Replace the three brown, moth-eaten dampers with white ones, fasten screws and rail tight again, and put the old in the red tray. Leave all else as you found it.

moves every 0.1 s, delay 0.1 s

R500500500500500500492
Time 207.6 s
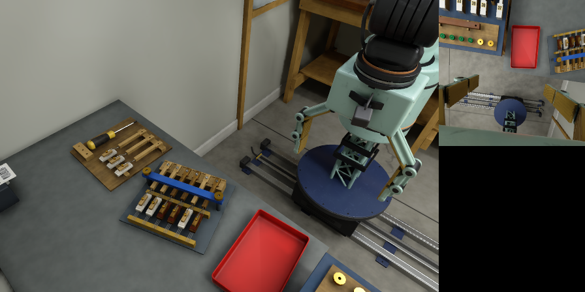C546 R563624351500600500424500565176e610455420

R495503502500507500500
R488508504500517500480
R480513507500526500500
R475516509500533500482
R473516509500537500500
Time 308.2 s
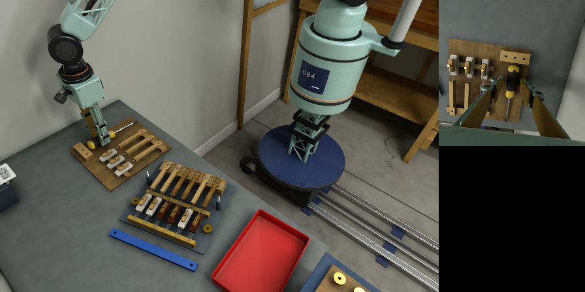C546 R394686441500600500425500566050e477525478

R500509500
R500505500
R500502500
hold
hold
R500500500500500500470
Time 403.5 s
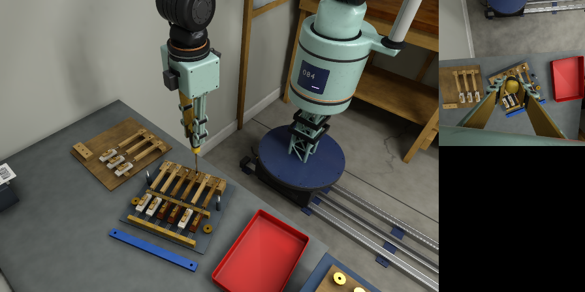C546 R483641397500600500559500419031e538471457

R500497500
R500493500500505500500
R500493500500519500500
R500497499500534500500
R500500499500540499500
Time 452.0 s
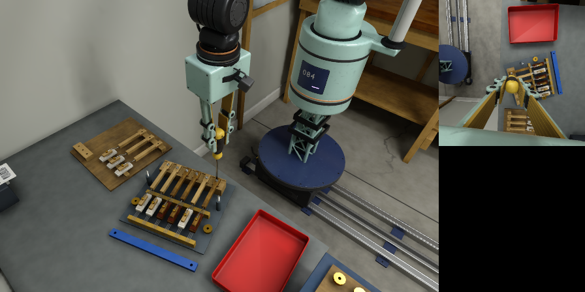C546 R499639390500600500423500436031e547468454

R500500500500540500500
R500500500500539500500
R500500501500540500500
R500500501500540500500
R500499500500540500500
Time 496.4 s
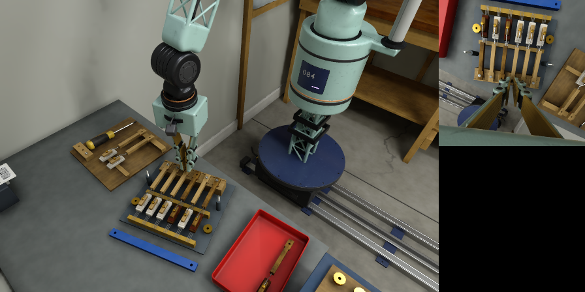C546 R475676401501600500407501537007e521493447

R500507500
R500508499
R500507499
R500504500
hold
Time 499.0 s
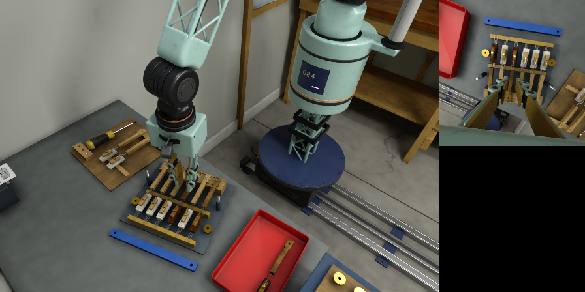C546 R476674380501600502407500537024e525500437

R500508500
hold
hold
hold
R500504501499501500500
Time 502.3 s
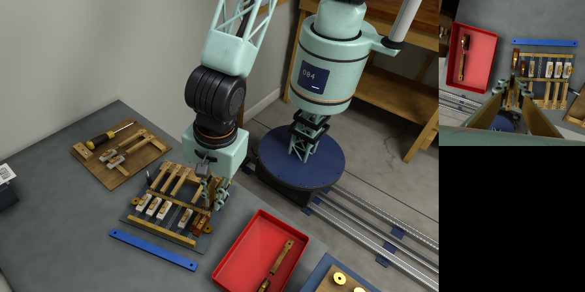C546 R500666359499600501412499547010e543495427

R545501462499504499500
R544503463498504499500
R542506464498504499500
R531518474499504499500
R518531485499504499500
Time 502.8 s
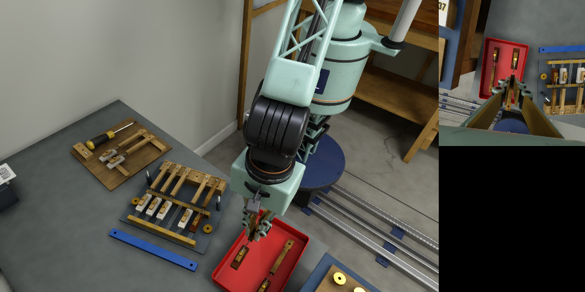C546 R525668339499600501416499554010e559500415

R507531494
R501520499
R499509501
hold
hold
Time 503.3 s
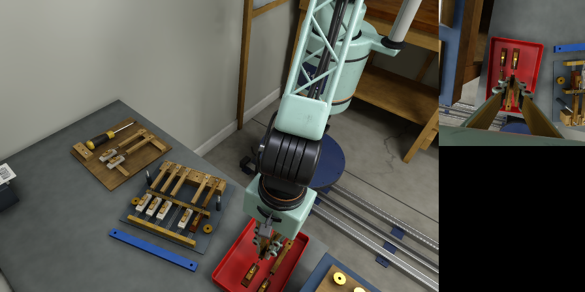C546 R530680335500600500418500557010e560508409

R499500500500501500500
hold
hold
R500506500
R499512499
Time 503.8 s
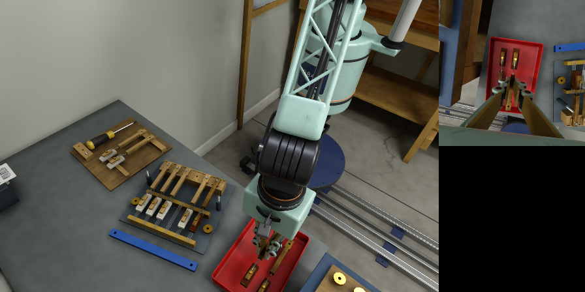C546 R530680335500600500418500558010e560508409

R499516499
R500515500
R500513500
R500510500
R500505500
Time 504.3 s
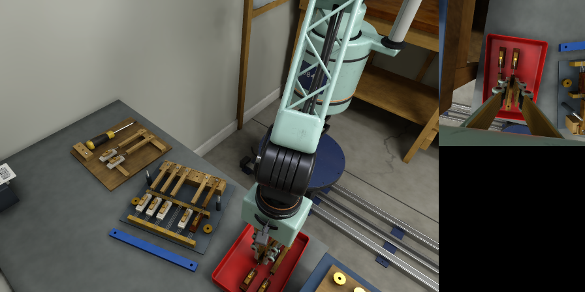C546 R529687335500600500418500558010e559514407

hold
hold
R500500500500500500514
hold
hold
hold
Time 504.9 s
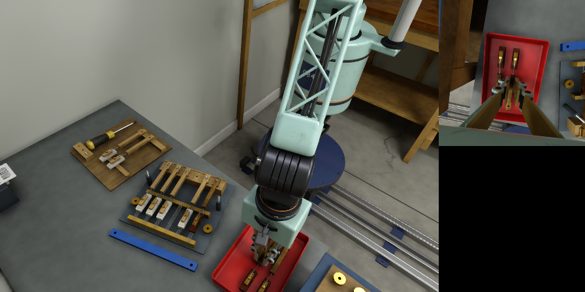C546 R529688335500600500418500558017e559514406

hold
hold
R500492500
R500482500
R500472500
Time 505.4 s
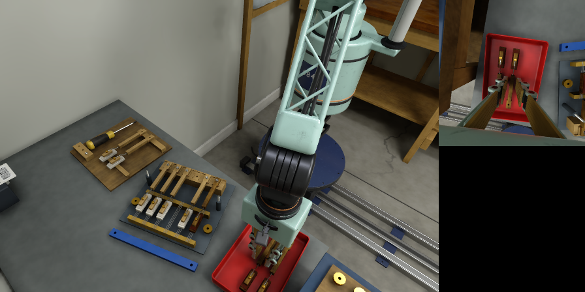C546 R529687335500600500418500558025e559514407

R497469502
R487468512501501499500
R475473523
R465484532501501499500
R460495537
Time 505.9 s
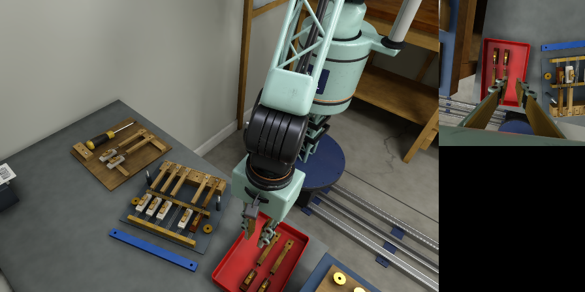C546 R524671340500600499419500558025e557502415

R457501539501501500500
R457500538501502500500
R458499538
R457500538501501501500
R458500539501501501500
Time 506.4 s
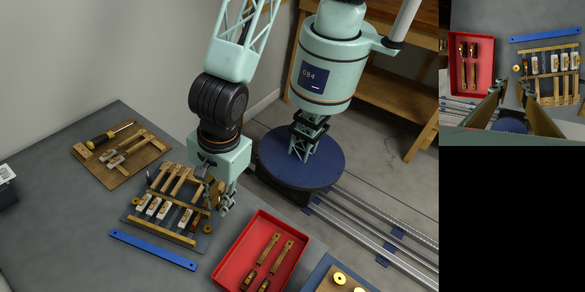C546 R498670362501600499420501560025e541497427

R458500539501501501500
R457501539501501501500
R457501539501502501503
R458500538
R458500538501501501500
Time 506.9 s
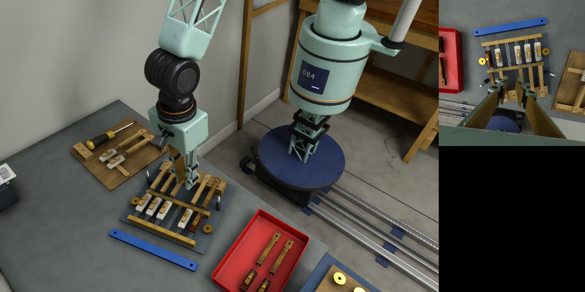C546 R474670384501600499422502562025e526495440

R457500538501501501500
R457500539501501501500
R458500539501501501500
R458500539501502501500
R458500538
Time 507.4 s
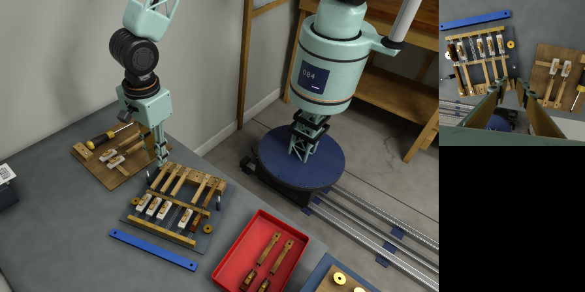C546 R451670405501600499423502564028e511496454

R457501539
R458503538501501502500
R461506535501502502500
R472515525
R484525514501501501500
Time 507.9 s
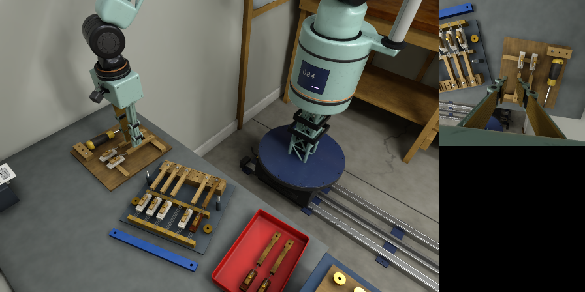C546 R428672425501600499425502566028e497501468

R494524505
R499517501
R500508499
hold
hold
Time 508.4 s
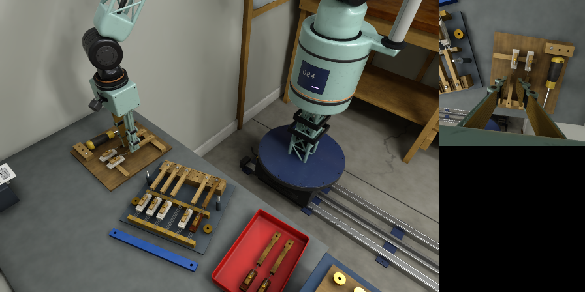C546 R425681427501600500425501566028e492508468

hold
R501504500500500501496
R500508500
R500510500
R500508500
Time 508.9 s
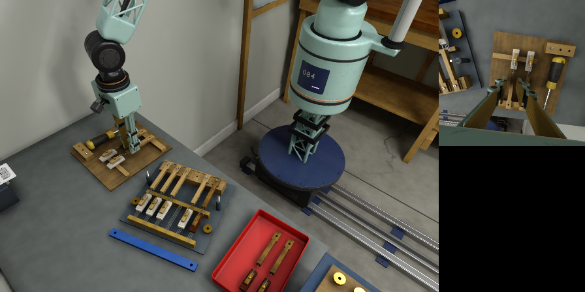C546 R425683427500600500425500566024e492509467

R500504500
hold
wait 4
R500500500500500500476
hold
hold
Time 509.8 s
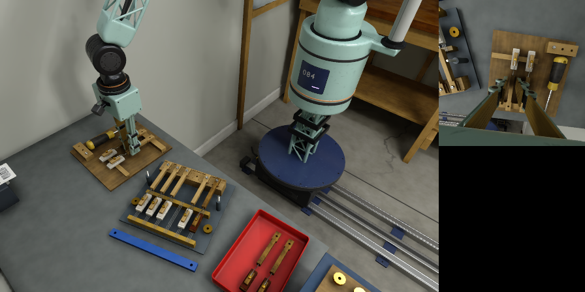C546 R425685427500600500425500566024e491511467

hold
hold
hold
hold
hold
R500491500
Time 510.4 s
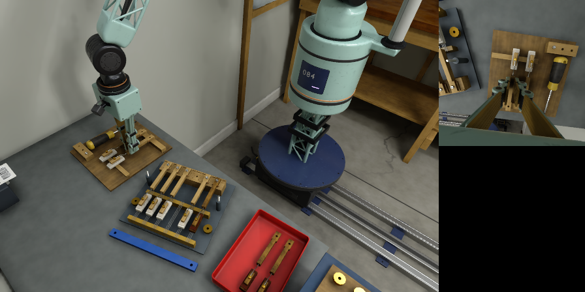C546 R425685428500600500425500566010e491511467

R500482500
R501471500501499500500
R503467497501497500500
R514466486502495501500
R525473475502493501500
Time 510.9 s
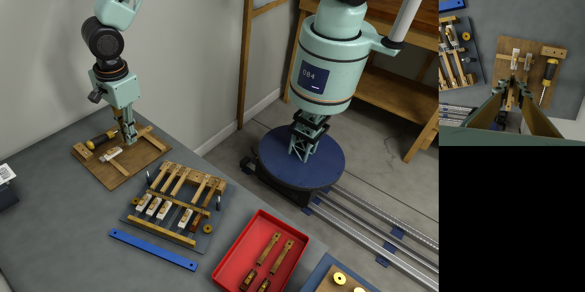C546 R426672426498600500423499564010e495503469

R535485465502493501500
R540495461502494501500
R541501460501494501500
R541501459500493501500
R541500460500494501500
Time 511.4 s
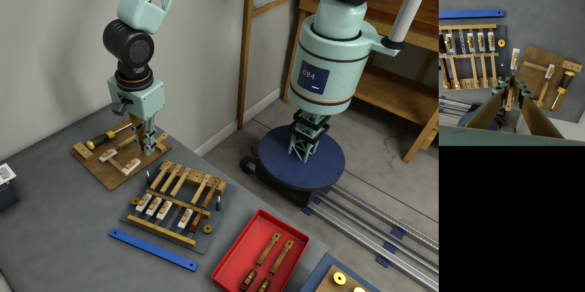C546 R447666407494600503416494554010e511495457

R541500459500494501500
R541500460500494501500
R540501461500494501500
R536508465500493501500
R529516471500494501500
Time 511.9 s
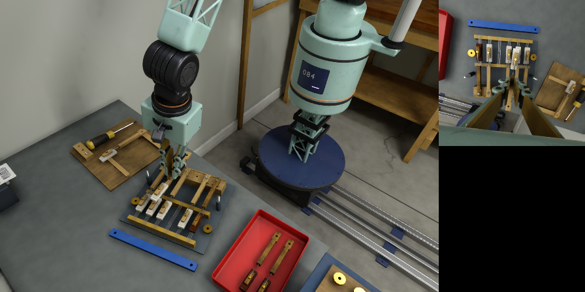C546 R469667385490599503410490543010e526493442

R516521483499496500500
R506521494499497500500
R501519500
R500515501
R500508501
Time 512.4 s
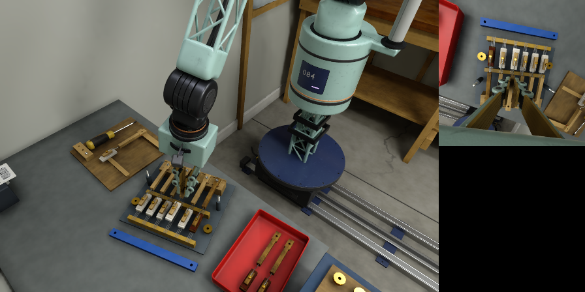C546 R476677379489599503408489537010e530499433

hold
hold
hold
hold
R499502500500500499500
R499504500
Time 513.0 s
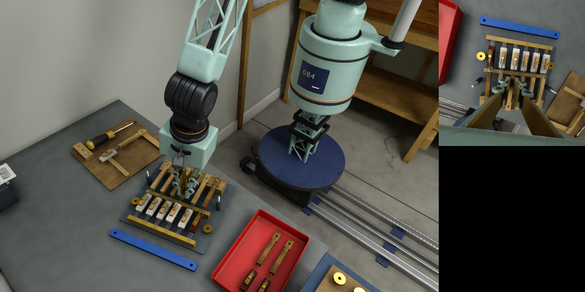C546 R476679379489599503408489537010e529501433

R499504500
R500503500
R500502500
hold
R501501499
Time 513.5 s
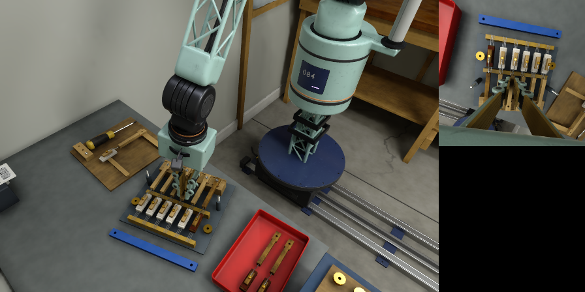C546 R476680379490599503408490537010e528502432

R502501499
R503501499
R503501499
R501501500498500497500
R499501500497500494500
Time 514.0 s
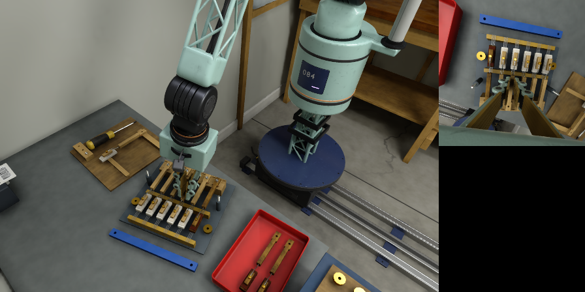C546 R476681378489599503408489537010e529502432

R498502502497501493500
R498501502497501494500
R499500502
R500500502499500499500
hold
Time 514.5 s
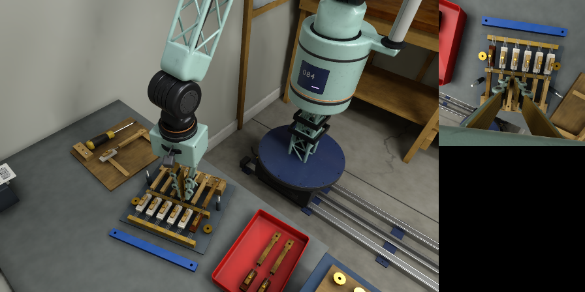C546 R476681379500600499407500538010e523503435

hold
R500498501
R500495501
R499494500499500497500
R499496499499500494500
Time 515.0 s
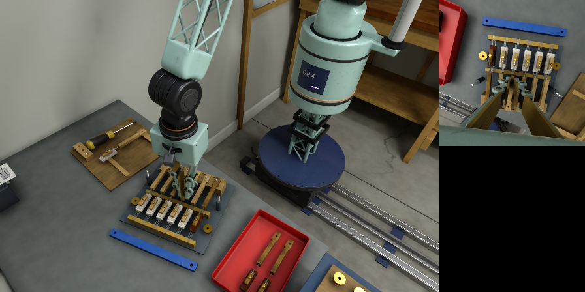C546 R476680379499600498407500538010e524502436

R499498498498500493500
R499498498497500494500
hold
hold
hold
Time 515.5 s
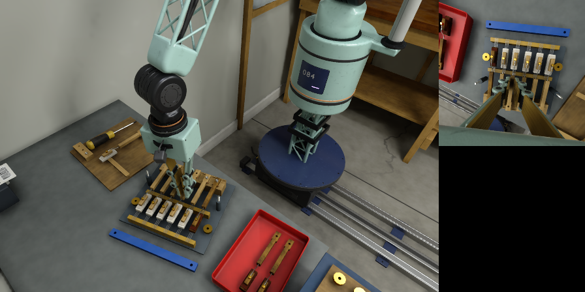C546 R475679379509600495408510537010e519504438

R500499500500500500500
hold
hold
hold
R500503500
R501505500500499499500
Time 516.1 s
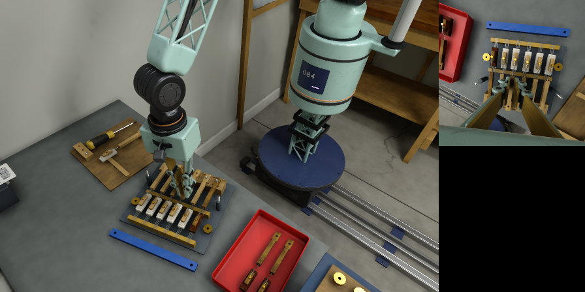C546 R475678379509599495408510537010e519504439

R501506500
R500504500
R499502500
R499502500
R498501500
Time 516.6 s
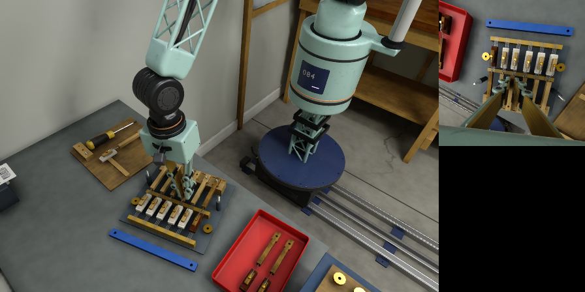C546 R475681379510599496408511537010e518506438

R498501501499500501500
R498501501
R498501501
R499501501501500503500
R500501500502500506500
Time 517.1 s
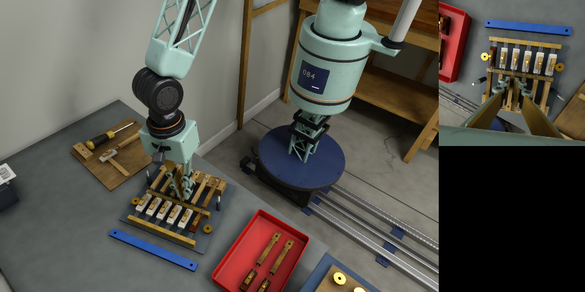C546 R475681379510599495408511537010e518506438

R502501500503499507500
R503501500502499506500
R503500501502499503500
R502500501
R500501501
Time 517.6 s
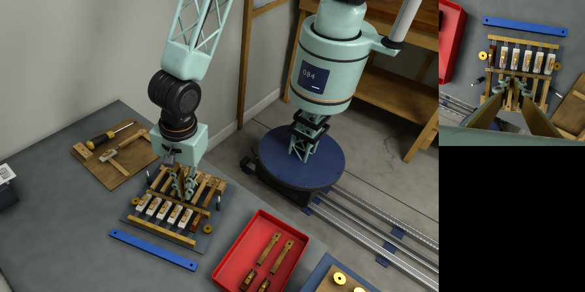C546 R476681379499600499407500537010e523503435

hold
hold
R501500501500500500513
hold
hold
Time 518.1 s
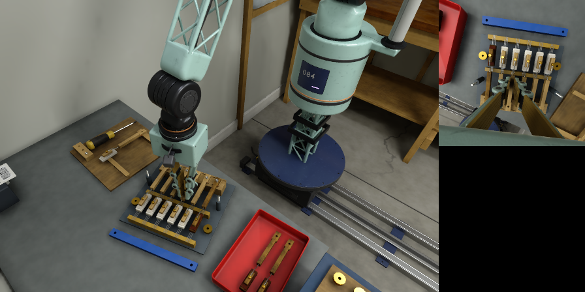C546 R476681379500600498407500537011e523503435

hold
hold
hold
hold
R500492500
R501483501
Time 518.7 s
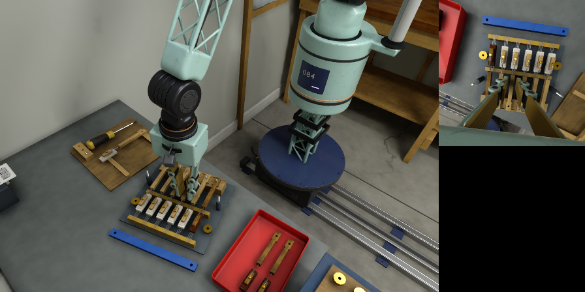C546 R476681379500600499407501537024e523503435

R511479506
R524483512501500500497
R537488518
R544493522
R540501520502500499500
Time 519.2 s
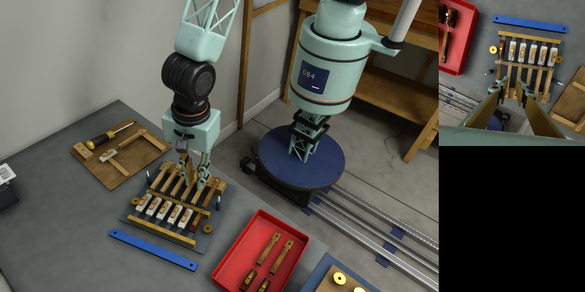C546 R486672384499600499407500537021e530492439

R530507515
R516512508
R505513503
R500509499
hold
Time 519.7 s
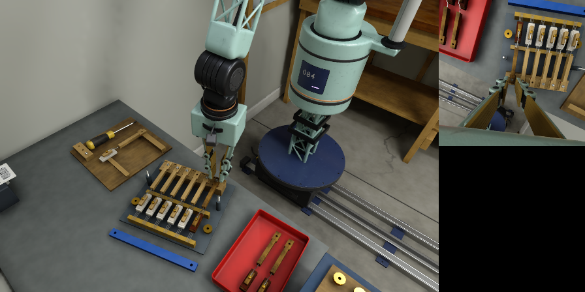C546 R499676392499600500407499537021e535489438

R500499500
hold
hold
hold
R500505500500501500500
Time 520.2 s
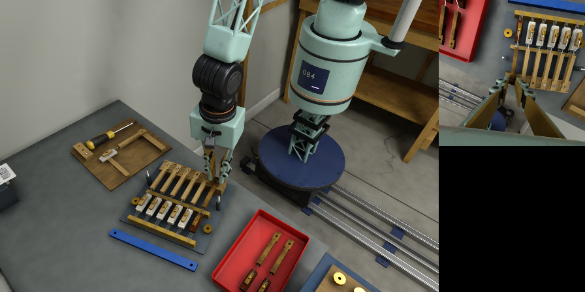C546 R499677391500600500407500537021e535490438

R500509500
R500508500
hold
hold
hold
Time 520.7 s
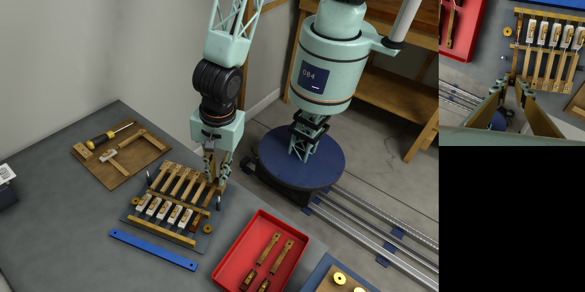C546 R499679391500600500407500538021e534492437

R500500500500500500479
hold
hold
hold
hold
hold
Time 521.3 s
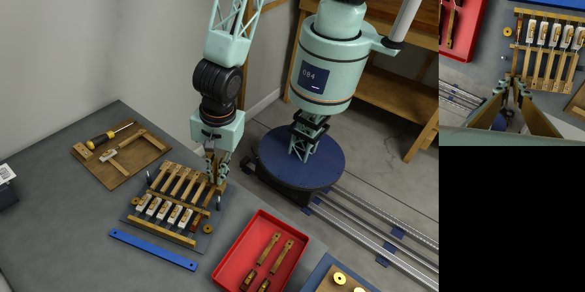C546 R499679391500600500407500538008e534492437

hold
hold
R500498500
R500497500
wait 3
R500493500
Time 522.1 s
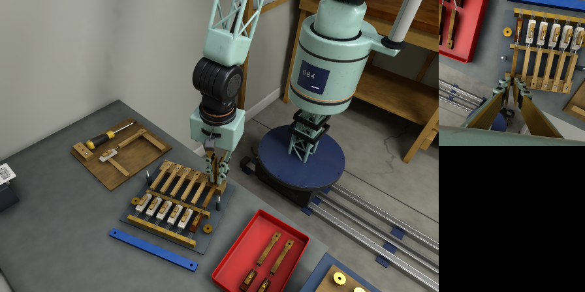C546 R499679391500600500407500538007e534491437

R499487500
R496482501
R490483504
R478487510
R467493514
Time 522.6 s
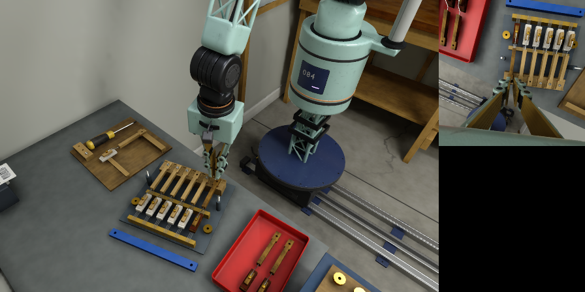C546 R497672392500600500407500538007e535487441

R468501513
R476506510
R487510505
R496510502
R500506500
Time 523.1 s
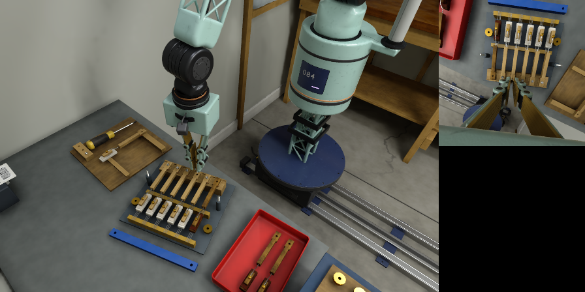C546 R483673398501600500408501538007e526489446

hold
hold
hold
hold
R500502500
R500505500
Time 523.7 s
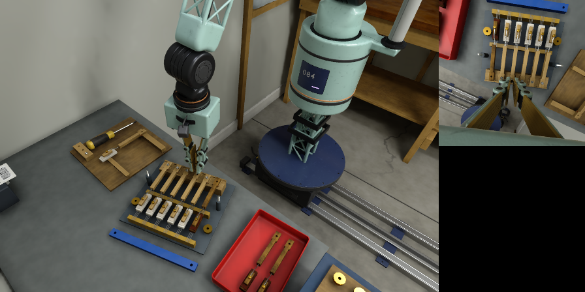C546 R483674398500600500407500538007e526490445

R500506500
R500504500
R501502500
hold
hold
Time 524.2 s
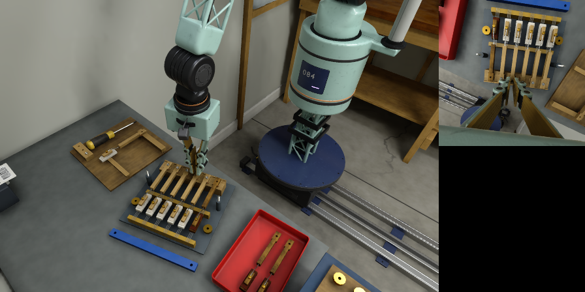C546 R483676398500600500407500538007e525492444

hold
R500503500
R500507500
R500508500
R500507500
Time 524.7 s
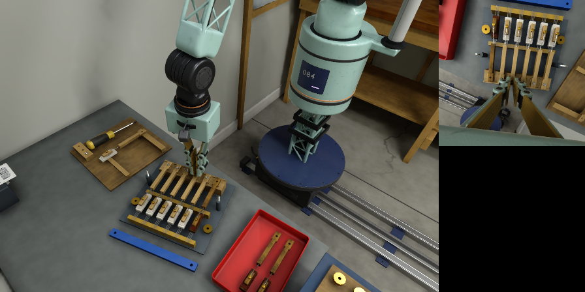C546 R483678398500600501407500538007e525493443

hold
hold
hold
R500500499499500500512
hold
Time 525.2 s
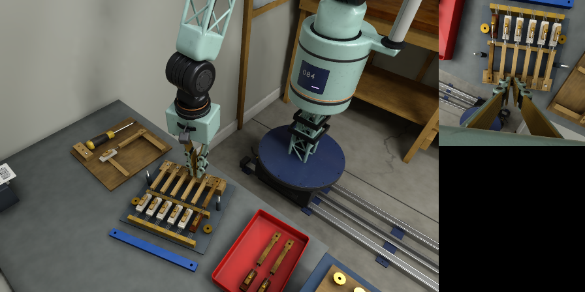C546 R483680398500600500407500538008e524494443

R500500500500500500500
hold
hold
hold
R500491500
R500483498
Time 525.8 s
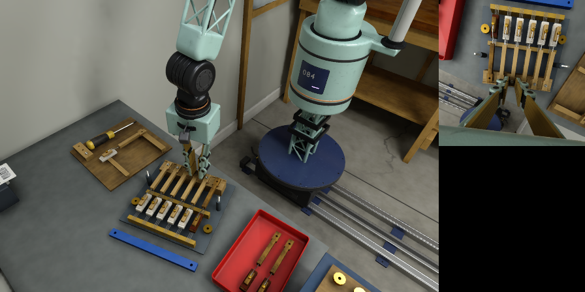C546 R483679398500600500407500538020e524494443

R504480487
R509486474500500500503
R513492460
R515498452501500500504
R514506456
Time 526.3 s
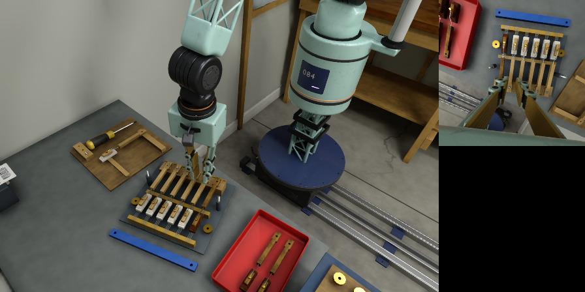C546 R488671384500600500408500538024e531491440

R511511468
R505512484
R501514495
R500508500
hold
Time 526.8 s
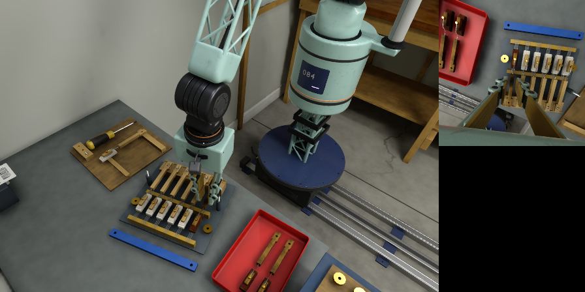C546 R491677373500600501408499538024e534499430

R500500501
hold
hold
hold
R500504500
